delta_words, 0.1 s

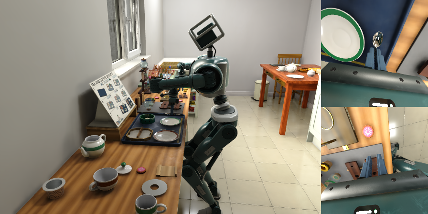R 174 540 2034, 0 100 0, 99 0 -15, 15. L 75 623 1670, -7 99 -12, 14 13 98, 5. Base. Camera 1411, -1 33 95, 100 2 0

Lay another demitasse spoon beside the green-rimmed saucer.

R right 0 L right 1 down 6 tipaway 0 close 5 B500500500
